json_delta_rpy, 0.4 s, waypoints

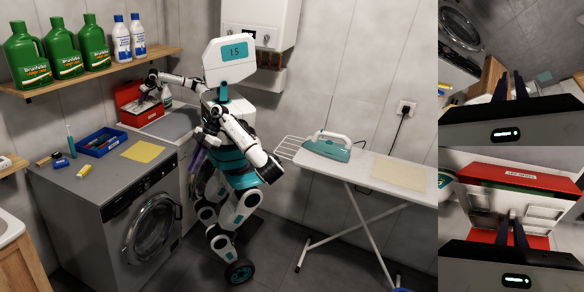R 384 -740 139, 30 -44 -85, 77 63 -5, 13. L 325 332 245, 49 13 -86, -26 97 0, 18. Base. Camera 590 1283 939, -32 -80 -51, -93 35 3

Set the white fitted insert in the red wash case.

{"right": {"position": {"x": 0.4, "y": 5.5, "z": -6.1}, "rotation": {"roll": 0.6, "pitch": 0.3, "yaw": -0.3}, "grip": 0.00}, "left": {"position": {"x": -0.7, "y": 0.7, "z": 0.0}, "rotation": {"roll": -0.3, "pitch": -0.2, "yaw": 0.1}}}
